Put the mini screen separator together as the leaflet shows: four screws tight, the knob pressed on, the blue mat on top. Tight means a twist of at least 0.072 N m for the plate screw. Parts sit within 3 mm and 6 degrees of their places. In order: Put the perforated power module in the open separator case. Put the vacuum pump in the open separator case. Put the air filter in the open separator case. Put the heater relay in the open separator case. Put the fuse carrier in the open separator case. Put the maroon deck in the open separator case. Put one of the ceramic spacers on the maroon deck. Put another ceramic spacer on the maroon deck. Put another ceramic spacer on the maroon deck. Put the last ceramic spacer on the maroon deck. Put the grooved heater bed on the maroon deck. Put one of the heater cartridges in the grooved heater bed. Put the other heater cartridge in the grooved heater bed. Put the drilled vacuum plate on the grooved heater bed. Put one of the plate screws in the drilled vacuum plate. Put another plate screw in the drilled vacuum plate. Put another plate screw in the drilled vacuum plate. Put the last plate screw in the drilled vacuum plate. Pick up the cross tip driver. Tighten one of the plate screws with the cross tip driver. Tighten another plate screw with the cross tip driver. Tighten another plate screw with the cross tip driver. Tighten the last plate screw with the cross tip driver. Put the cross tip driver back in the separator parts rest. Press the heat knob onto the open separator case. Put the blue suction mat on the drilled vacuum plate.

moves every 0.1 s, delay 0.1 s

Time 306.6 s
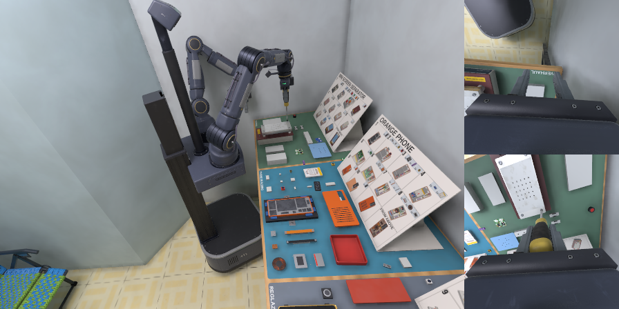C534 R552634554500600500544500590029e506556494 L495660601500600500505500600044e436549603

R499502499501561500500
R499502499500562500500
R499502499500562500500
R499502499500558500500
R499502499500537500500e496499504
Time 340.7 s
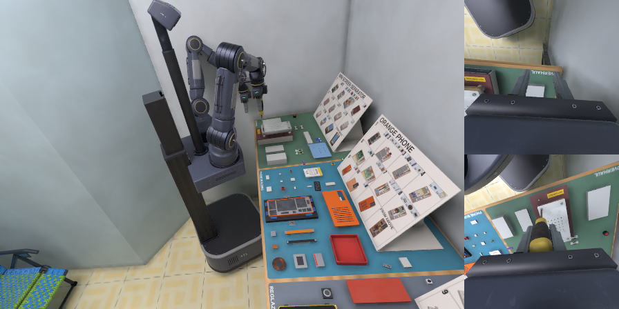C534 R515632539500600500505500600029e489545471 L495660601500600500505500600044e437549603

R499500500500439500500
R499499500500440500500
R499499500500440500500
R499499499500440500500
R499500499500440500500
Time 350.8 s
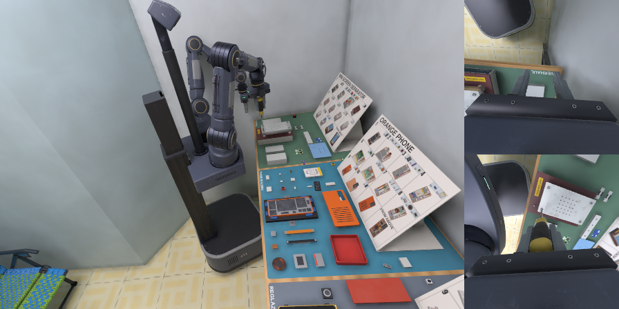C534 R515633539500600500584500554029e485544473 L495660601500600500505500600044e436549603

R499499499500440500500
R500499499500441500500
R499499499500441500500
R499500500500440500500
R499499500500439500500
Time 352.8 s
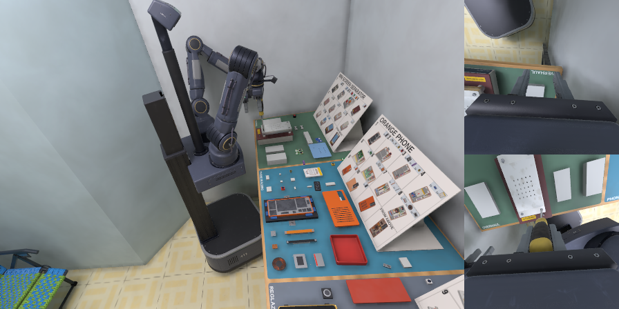C534 R514634539500600500481500402029e499550467 L495660601500600500505500600044e437549603

R499502499500546500500
R499502500500558500500
R500502500500561500500
R500502499500560500500
R500502499500561500500
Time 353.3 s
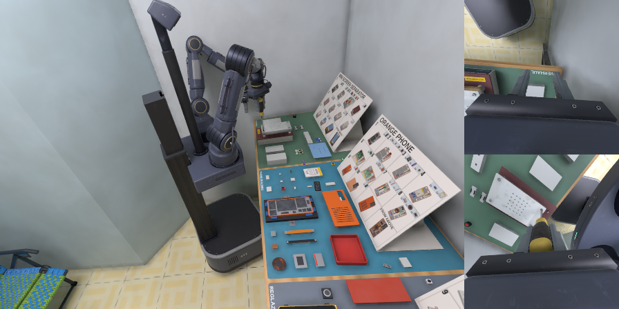C534 R514634540500600500415500448029e497548468 L495660601500600500505500600044e437549603

R500502499500561500500
R500502499500560500500
R499502499500561500500
R499502499500562500500
R499502499500562500500
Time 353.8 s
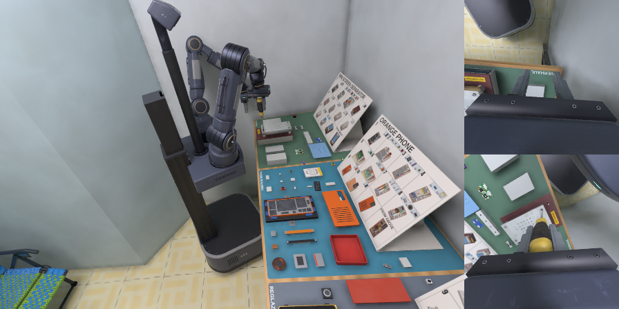C534 R515634540500600500419500558029e492546470 L495660601500600500505500600044e437549603

R500502498500563500500
R499502498500560500500
R499502498500561500500
R499502498500561500500
R499502498500561500500
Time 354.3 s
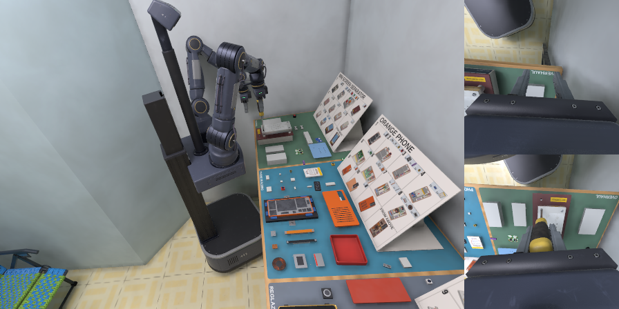C534 R515634539500600500514500599029e488545472 L495660601500600500505500600044e437549603

R499502499500560500500
R499502499500561500500
R499502499500561500500
R499502499500561500500
R498502499500561500500
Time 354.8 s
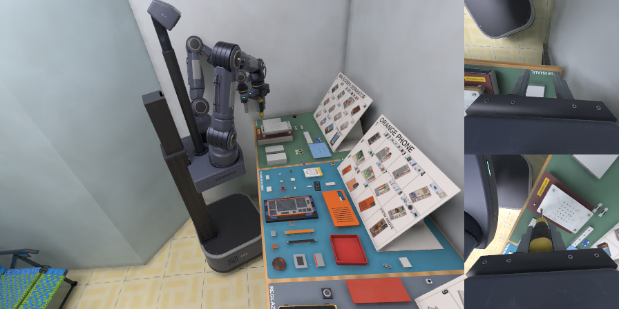C534 R515634539500600500593500537029e484544474 L495660601500600500505500600044e437549603

R498502499500559500500
R498502499500537500500
R499502499500515500500
hold
hold
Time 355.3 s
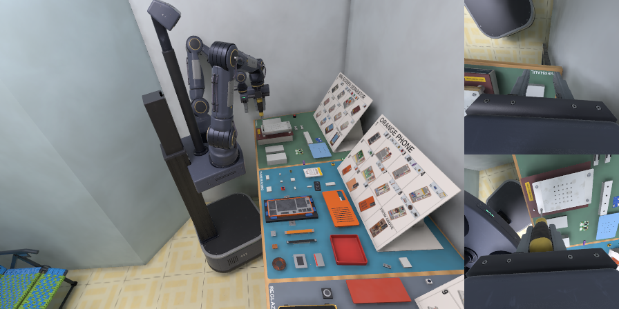C534 R514634539500600500599500483029e482543476 L495660601500600500505500600044e437549603

R499498498
R499495498501497500500
R499495499500477500500
R499497499500455500500
R500499500500442500500
R500499499500440500500
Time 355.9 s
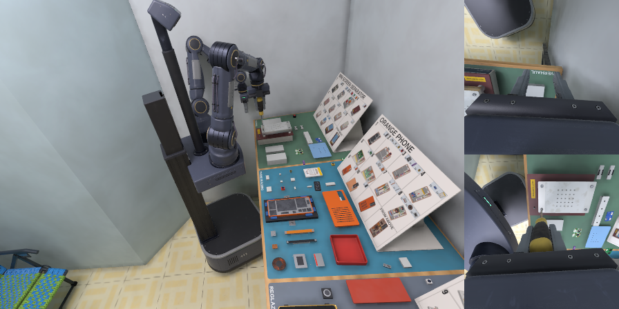C534 R514633539500600500597500524029e484544474 L495660601500600500505500600044e436549603

R500499500500439500500
R499499500500441500500
R500499499500440500500
R499499499500440500500
R499499499500440500500
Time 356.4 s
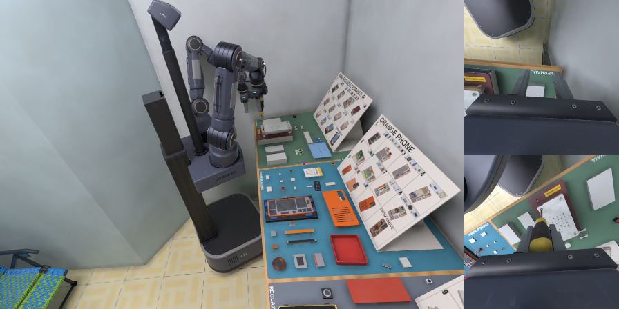C534 R515633539500600500524500597029e487545472 L495660601500600500505500600044e437549603

R499500500500441500500
R499500500500441500500
R499499500500440500500
R499499499500440500500
R499499499500439500500
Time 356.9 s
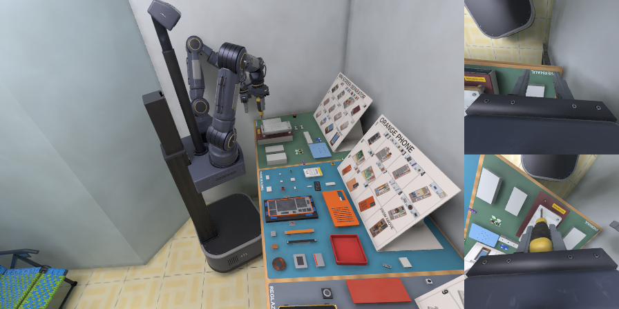C534 R514633539500600500427500568029e491546470 L495660601500600500505500600044e437549603

R499500500500441500500
R499499500500440500500
R499499499500440500500
R499499499500440500500
R499500499500441499500
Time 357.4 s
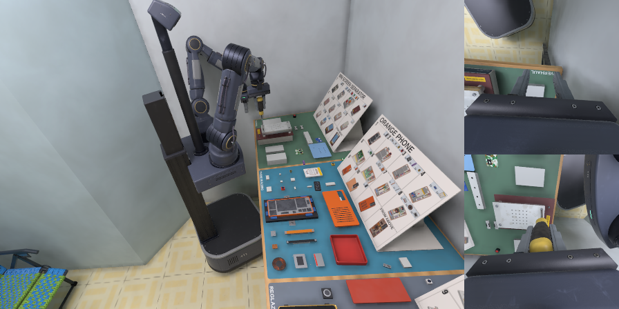C534 R514633539500600500405500469029e495547469 L495660601500600500505500600044e437549603

R499500499500439500500
R499499499500441500500
R499500499501444500500
R499503499501463500500
R499506499500489500500
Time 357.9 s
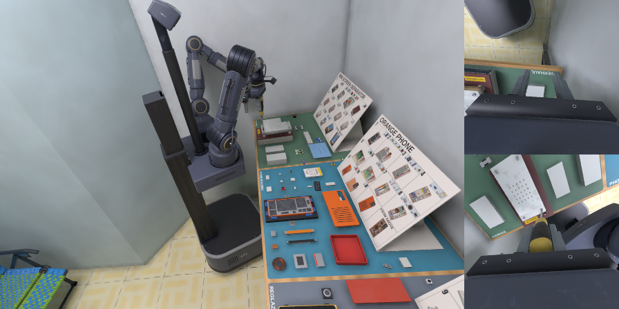C534 R514633539500600500469500405029e498549467 L495660601500600500505500600044e437549603

R499504500500521500500
R499502500500545500500
R499502500500557500500
R500502499500560500500
R500502499500561500500
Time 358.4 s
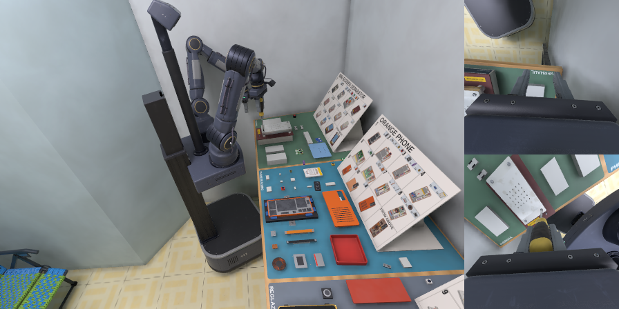C534 R514634540500600500428500430029e496548469 L495660601500600500505500600044e437549603

R500502499500560500500
R500502499500559500500
R500502499500561500500
R499502499500560500500
R499503499500560500500
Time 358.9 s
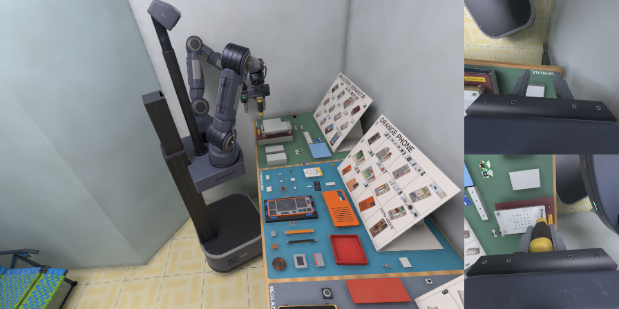C534 R515634540500600500404500528029e492546470 L495660601500600500505500600044e437549603

R499503499500560500500
R500503498500562500500
R499503498500562500500
R499503498500561500500
R499503498500559500500
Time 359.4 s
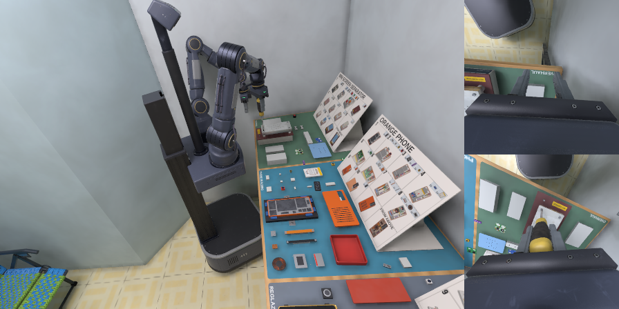C534 R515634539500600500478500598029e488545472 L495660601500600500505500600044e437549603

R499503498500560500500
R499503498500561500500
R499503499500561500500
R499503499500560500500
R498503499500558500500
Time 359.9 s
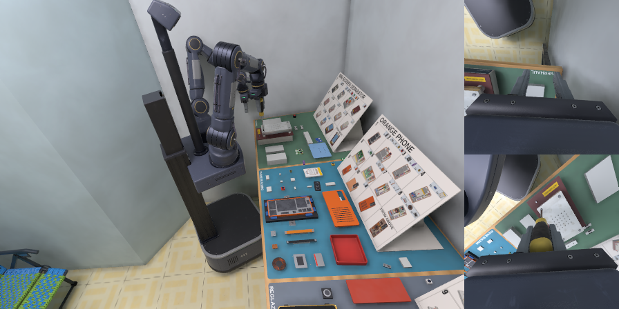C534 R515634539500600500573500568029e485544474 L495660601500600500505500600044e437549603

R498503498500538500500
hold
hold
hold
R499497499 L505497496499496502504
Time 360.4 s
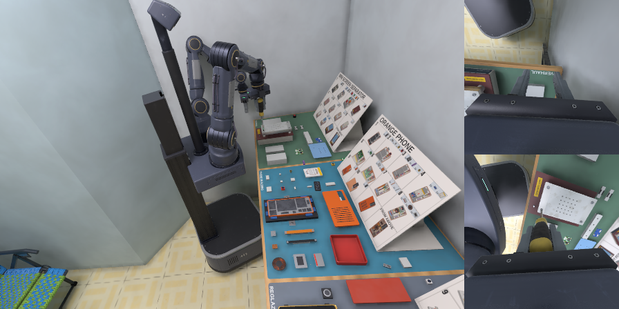C534 R514634539500600500595500532029e484544475 L495660601500600500505500600044e437549603

R500491499 L511494491499491504500
R503486499501500499500 L523489482497483508500
R509483498502495496500 L532485473496475512500
R526491498505483490500 L541482466493469514500
R543506498508471485500 L546481463491466515500
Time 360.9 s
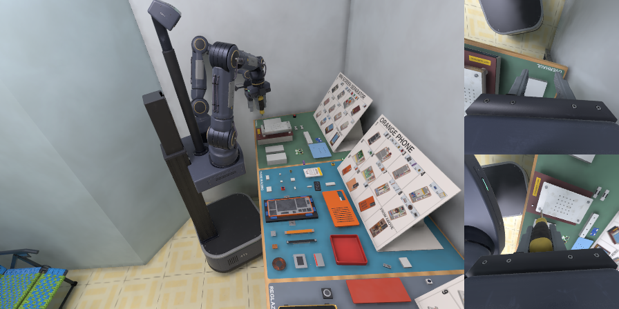C534 R517630539504600502593495537029e483543471 L506655592487599493477503597048e452553602

R553512499513464482500 L548480463489465514500e546521499
R554512500516461482500 L547480462488465513500
R548510500517464485500 L542481466488468510500
R540509500515470489500 L537484471489473507500
R535507500515473492500 L533486475489476505500
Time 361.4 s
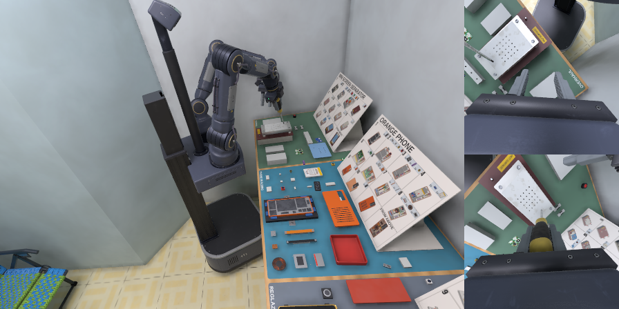C534 R543636539521592534550460577029e488546464 L529646574477590464425508566048e471562600

R532507501515474494500 L535485474488475504500
R533506500515474495500 L540483471487472504500
R529505500514477495500 L544482469486470503500
R522503500512482497500 L545482470486470501500
R513502500508488498500 L540482473487472500500
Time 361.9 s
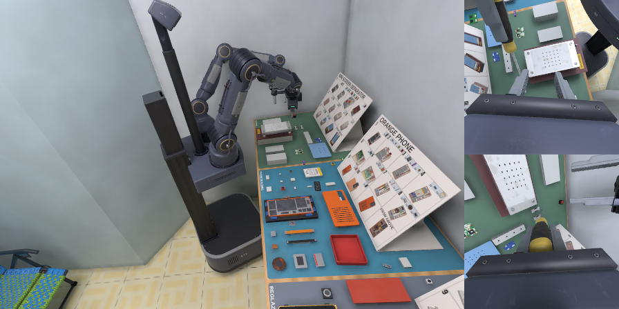C534 R559639539508578562511437577029e504554458 L549638559494578438403510522048e478567599

L529487481490479499500
L517492488493487499500
R498499500500500500500 L506496496
hold
hold
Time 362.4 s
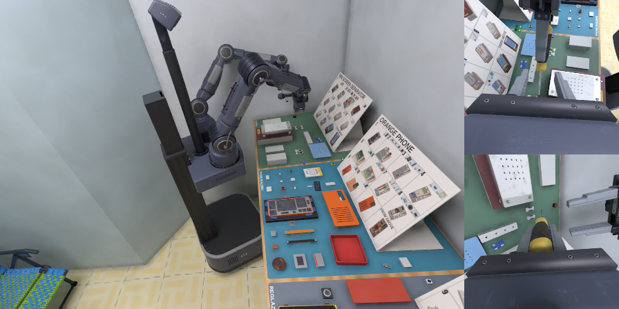C534 R562640538504575566504433575029e507556457 L560633551512570429401511495048e479567598

hold
hold
L500502497
L500506493
L501512487
L502516483
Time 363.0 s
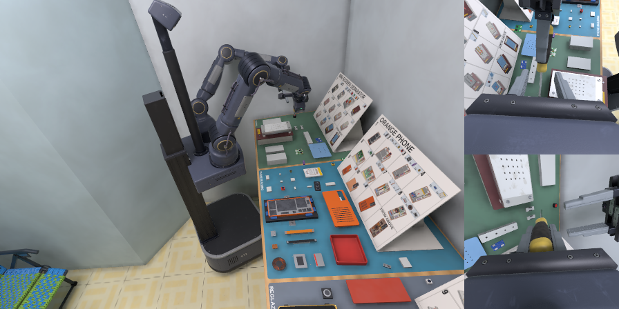C534 R562640538504575566504434575029e507556457 L561636549512570429401511495048e480568598

L503518480
L502518481500499500500
L501514485
L500508490
L500503496
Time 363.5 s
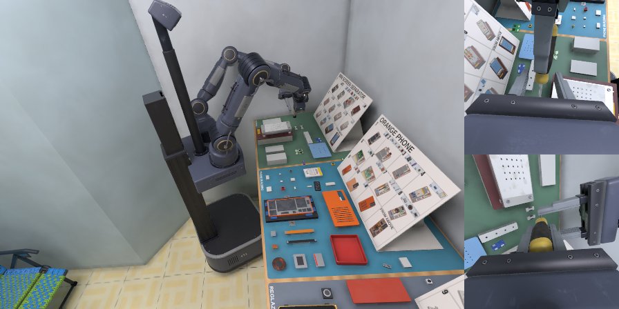C534 R562640538504575566504433575029e507556457 L562643541512570429401511494048e484571595

hold
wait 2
L498499500500500500460
L498499500500500500460
L499499500500500500460
L499499500500500500460
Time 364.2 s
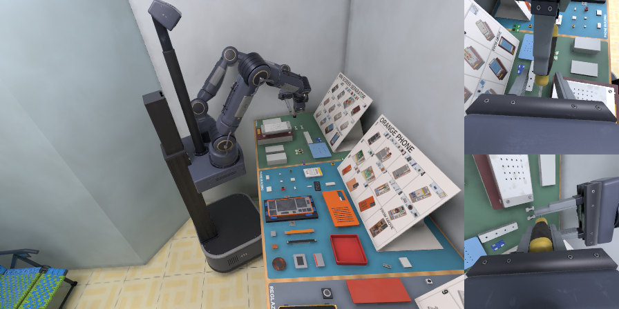C534 R562640538504575566504433575029e507556457 L562644540512570429401511494038e484571595

L499500500500500500469
hold
L499499500
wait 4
R498499500500499500515
hold
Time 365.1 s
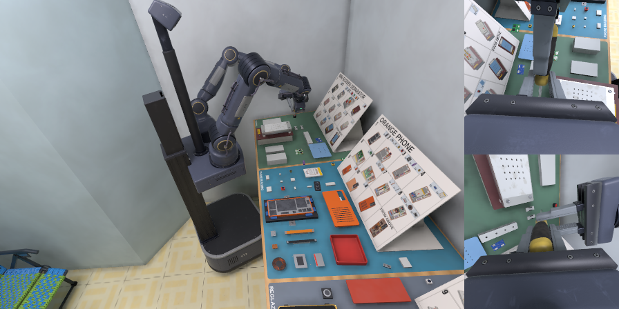C534 R562640538504575566504433575029e507556457 L562644540512570429401511494025e484571595

hold
hold
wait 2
R499497498
R499493494
R499484486
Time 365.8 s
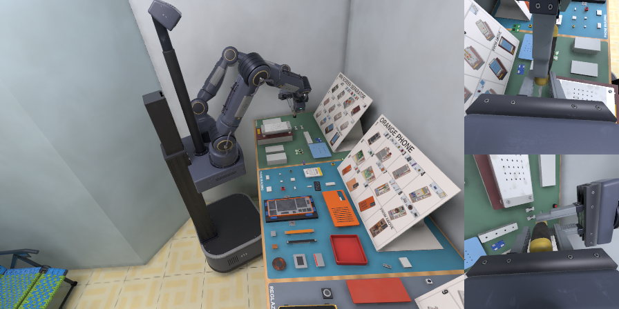C534 R562639538503575566504433575044e506555456 L562644540512570429401511494025e484571595

R498474477
R497468472
R495471473498500500500
R489488480493500500500
R479510488486500501500
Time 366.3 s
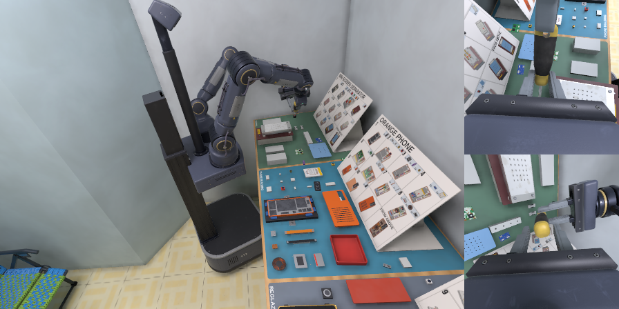C534 R560627526504576565504435576044e495551452 L562644540512570429401511494025e484571595

R469530495479500501500 L501502503502501500500
R462541497475500501500 L505506508506501500500
R458545497472500501500 L512514518513501500500
R457546495471500501500 L520524531522501499500
R462542495473500501500 L527531541529501498500
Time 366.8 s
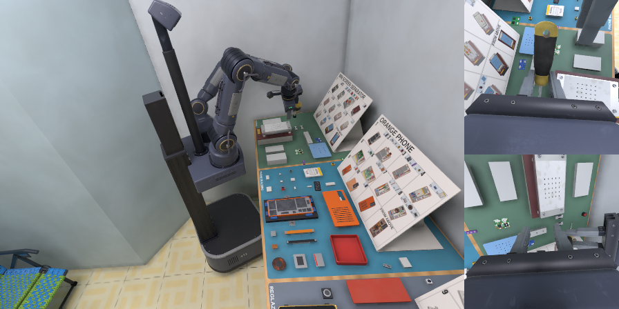C534 R543644523501595530505470595044e495549460 L566648545511578439401512497025e488573590

R467539496477500500500 L533535547534502497500
R476530497483500500500 L534539547535502497500
R486518498491500500500 L532543545533502497500
R494508499 L527546535525501497500
L520549522516501498500
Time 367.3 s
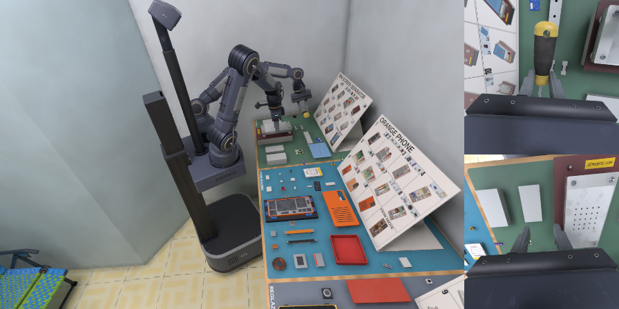C534 R531660522500600500505500600044e500550471 L583668568514598489401515508025e501587574

L512543510508501498500
L506531504503500499500
L503516501
L500506500
hold
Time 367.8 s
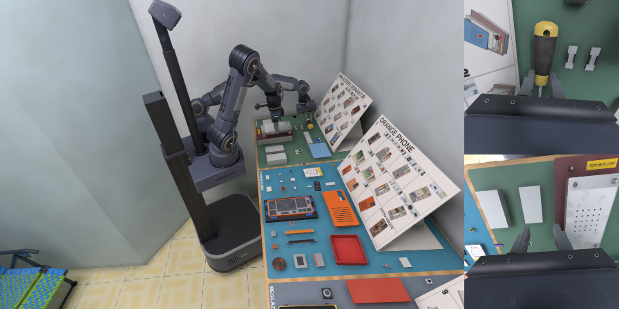C534 R531660522500600500505500600044e500550471 L588685571516599499402516510025e505598572

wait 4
R499499501
hold
hold
hold
L499500500
L499502500
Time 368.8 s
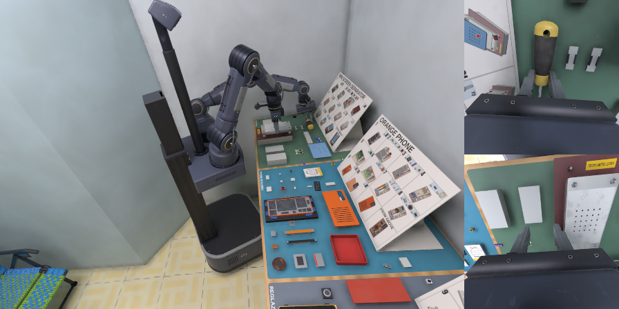C534 R531660522500600500505500600044e500550471 L588685571516599498402516510025e505598572

L499503500
L499503500
L499502500
hold
L499499500
